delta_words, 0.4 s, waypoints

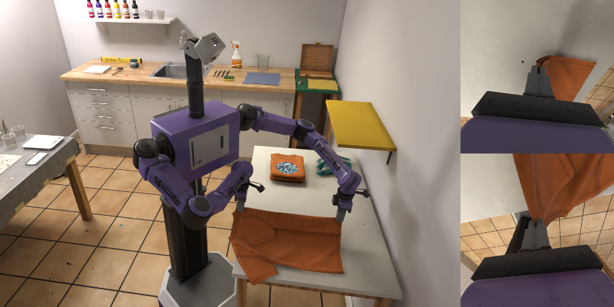R 51 971 1088, 0 100 -1, -16 -1 -99, 4. L 482 971 1023, 0 100 -1, -15 -1 -99, 4. Base. Camera 1094, 0 53 85, 100 0 0

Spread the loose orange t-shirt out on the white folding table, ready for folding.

R right 6 down 35 away 38 tipaway 0 close 3 L right 6 down 36 away 38 tipnear 3 close 3 B499500500
